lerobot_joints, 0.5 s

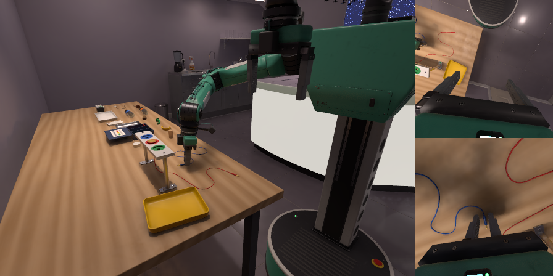R joints 57 63 -73 102 66 -77 -115, 562 -402 19, 11 -6 -99, 43 90 -1, 22. L joints 107 16 -88 87 -74 97 -108, 578 -8 353, 0 0 -100, 0 100 0, 110. Torso joints 642. Camera 981 258 432, -58 -72 -37, -77 63 -3
{"right_j1.pos": 56.6, "right_j2.pos": 63.2, "right_j3.pos": -73.3, "right_j4.pos": 102.2, "right_j5.pos": 65.7, "right_j6.pos": -77.1, "right_j7.pos": -114.7, "right_grip.pos": 20, "left_j1.pos": 106.6, "left_j2.pos": 15.5, "left_j3.pos": -88.4, "left_j4.pos": 86.8, "left_j5.pos": -74.4, "left_j6.pos": 96.8, "left_j7.pos": -107.6, "left_grip.pos": 100, "t1.pos": 641.8}

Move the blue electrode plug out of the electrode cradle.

{"right_j1.pos": 56.1, "right_j2.pos": 62.7, "right_j3.pos": -73.5, "right_j4.pos": 101.4, "right_j5.pos": 65.2, "right_j6.pos": -76.3, "right_j7.pos": -114.9, "right_grip.pos": 20, "left_j1.pos": 106.6, "left_j2.pos": 15.5, "left_j3.pos": -88.4, "left_j4.pos": 86.6, "left_j5.pos": -74.4, "left_j6.pos": 96.8, "left_j7.pos": -107.7, "left_grip.pos": 100, "t1.pos": 641.7}
